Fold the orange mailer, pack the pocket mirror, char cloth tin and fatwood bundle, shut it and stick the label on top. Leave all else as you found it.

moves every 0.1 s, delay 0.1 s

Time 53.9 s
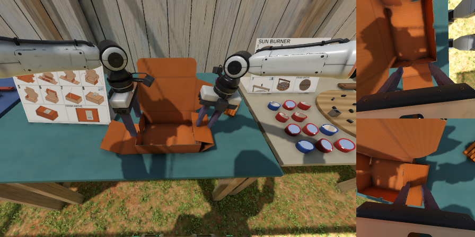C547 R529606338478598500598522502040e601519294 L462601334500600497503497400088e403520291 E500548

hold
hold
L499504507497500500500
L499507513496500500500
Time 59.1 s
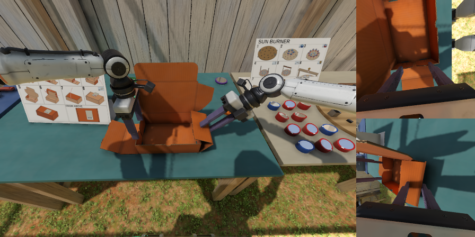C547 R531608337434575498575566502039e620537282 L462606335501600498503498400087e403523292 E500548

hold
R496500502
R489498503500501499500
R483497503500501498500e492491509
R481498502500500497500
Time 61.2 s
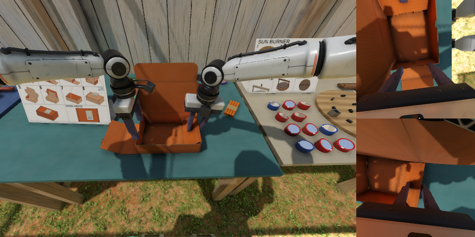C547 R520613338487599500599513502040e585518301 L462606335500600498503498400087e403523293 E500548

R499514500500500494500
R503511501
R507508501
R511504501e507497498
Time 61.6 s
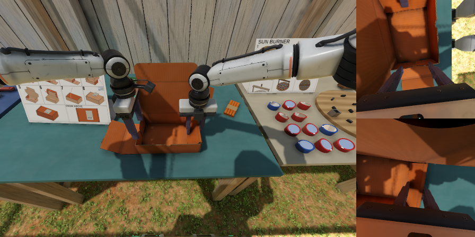C547 R521618338500600500600500502039e579519303 L462606335501600498503498400087e403523292 E500548

R511501501e508495497
R508500501 L499513499
hold
hold
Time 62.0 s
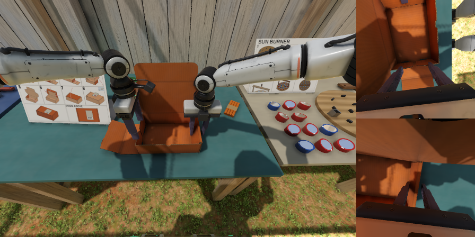C547 R524619338499600500600501502040e582518302 L462606335501600498503498400087e403523292 E500548

R503500501500500499470
hold
R503500501 L499512499
hold
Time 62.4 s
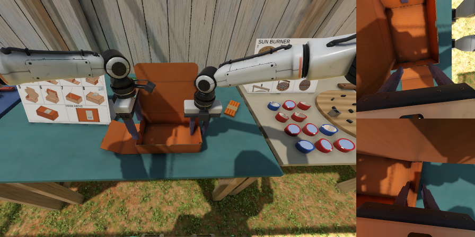C547 R524618337499600501600501503039e582518302 L462606335501600498503498400087e403523293 E500548

R502501501499500498500 L497512498
L497510498
L497502498
L497493498
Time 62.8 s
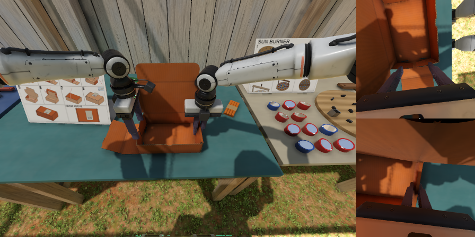C547 R524618337499600500600501503015e582518301 L462606335501600498503498400088e403523292 E500548

R500503501500500499494 L499485499
R500503500500501499504 L500482499e501487498
R500503500500501499504 L500488500e501492499
Le501497500
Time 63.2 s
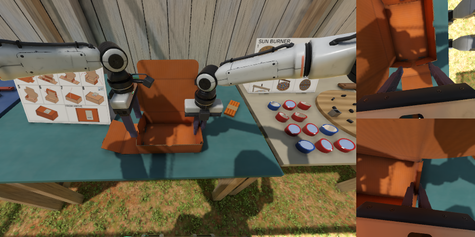C547 R525618337499600500600501503014e582518301 L462601334500600497503497400088e403520291 E500548

hold
hold
hold
hold
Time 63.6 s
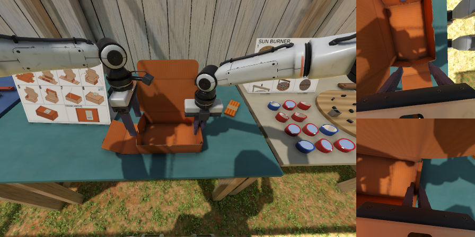C547 R525618337499600500600501502013e582517301 L462600334500600496503496400088e403519291 E500548

L517499497502496493460
L537496494505491485460
L554494492508486477460
L567491491509482471500e484511491
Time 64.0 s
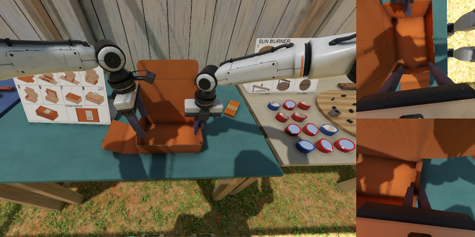C547 R525618337499600500600501502012e582517301 L472599332515599503512501401087e401521290 E500548

L573489491510481468460e489512494
L573488491510481468460e496514499
L567491491508483472460
L560496492507487477460
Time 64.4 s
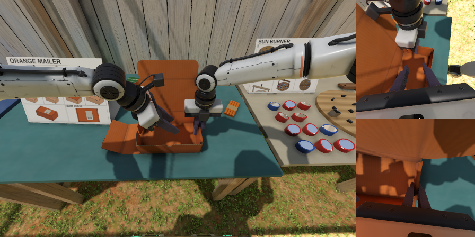C547 R525618337499600500600501502012e582518301 L503595328552581526541503409048e397526288 E500548

L551504495504493485460
L540514498502498493500
L525519501501500498460
R498503499500500498508 L512521501500500500475
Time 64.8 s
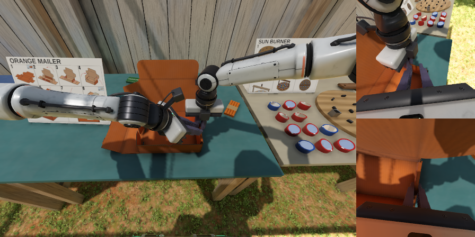C547 R525618337499600500600501502011e583518301 L523598326563570535549500413014e406536294 E500548

R498504499 L501520501
R499505499 L498518501e499510499
R499507499 L498515501e500508499
R499508499 L497519500e500509499
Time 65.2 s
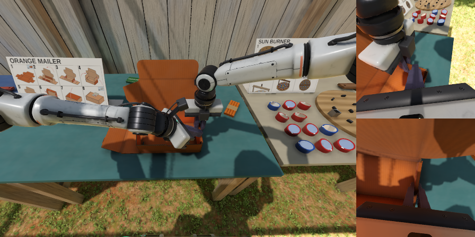C547 R525618338500600501600500502011e582518301 L525604327563569536549500413000e409542296 E500548

R499509499499500500500 L496524500
R499510499 L495528500
R499510499 L495528500
hold
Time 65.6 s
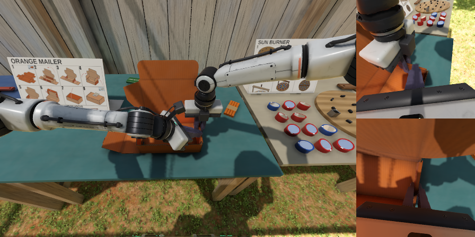C547 R525619338500600501600500502011e582518302 L525605327566566537549500413000e407545296 E500548

L497526500497499505500
hold
hold
R499507500499500500509
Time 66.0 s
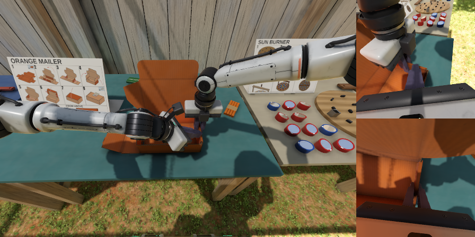C547 R525619338500600501600500502011e582519302 L524605327566565537549500413000e407546295 E500548

hold
hold
R499507500499500499500
L498523500
hold
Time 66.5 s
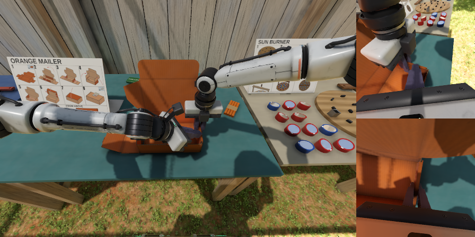C547 R525619338500600501600500502012e582519302 L524606327566565537549500413000e407546295 E500548

hold
hold
hold
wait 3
L500511500
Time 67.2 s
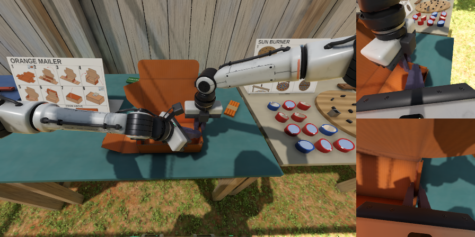C547 R525620338500600501600500502012e582519302 L524606327566566537549500413000e407546295 E500548

L501500500
L503490500
L505483500
L504492500
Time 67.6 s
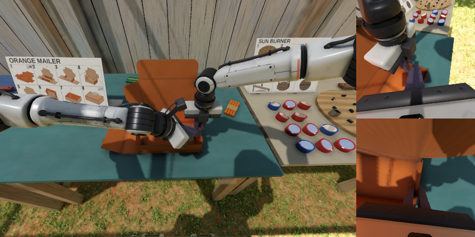C547 R525620337500600500600500502011e582519301 L524603326563569536549500413000e408542295 E500548

L502507500
L500514501
L499514500e501505500
L498517500
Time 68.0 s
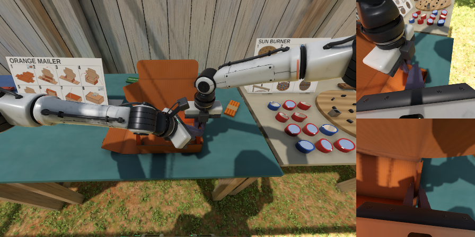C547 R525620337500600500600500502011e582519302 L525603327563568536549500413000e409542296 E500548

L497521500
L496526500
L495529500
L495530500
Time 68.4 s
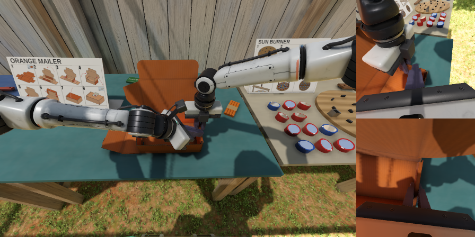C547 R525620338500600500600500502011e582519302 L525604327566566537549500413000e408544296 E500548

hold
hold
hold
L497529500
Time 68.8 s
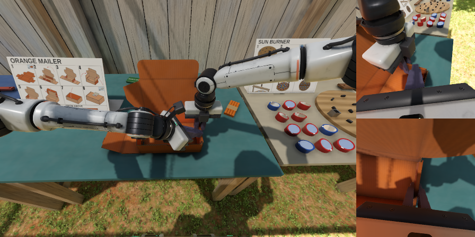C547 R525620338500600501600500502011e582519302 L525605327566565537549500413000e407545295 E500548

L497531500
L496531500
L497531500
hold
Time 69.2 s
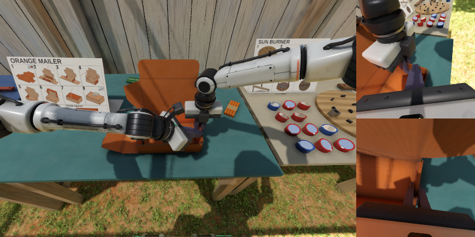C547 R525620338500600501600500502012e582519302 L525605327567564537548500413000e407546295 E500548

L497530500
L497528500
L498518500
L499505500
L501493500
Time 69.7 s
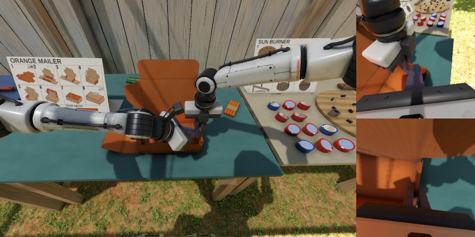C547 R525620338500600501600500502011e582519302 L524605327566566537549500413000e407545295 E500548

L503485500
L504491500
L501506500
L499513501
